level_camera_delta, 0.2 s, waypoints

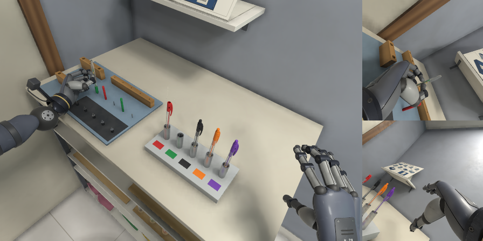R 257 372 216, -7 42 90, -3 -91 42, 96, tips 15 -12 123, 21 106 124, 4 106 125, -13 107 122, -28 104 102. L -264 459 634, 82 -11 57, 56 -10 -82, 0, tips 18 -35 107, 19 -54 108, 6 -44 64, -10 -43 57, -22 -41 52. Base. Camera 553, 6 72 69, 100 -8 0

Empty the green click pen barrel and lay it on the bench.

Rt500500500i500500500m500500500r500500500l500500500 L497499502500500500501t500496498i500502498m500500500r500500500l500500500 B500500500
